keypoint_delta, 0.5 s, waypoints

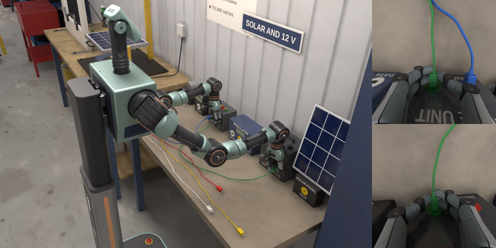R 406 1046 1291, 5 99 9, -50 -6 87, 8, tips 0 -13 144, 12 9 146, -12 14 146. L 161 1046 1727, 5 100 -4, -45 6 89, 8, tips 0 13 144, 12 -9 146, -12 -14 146. Base. Camera 1964, 0 52 85, 100 1 0

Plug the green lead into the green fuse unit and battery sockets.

R500492499510501483489499519t500489502i500513500m500508501 L500491500491502518510500481t500511502i500487501m500492501 B500500500
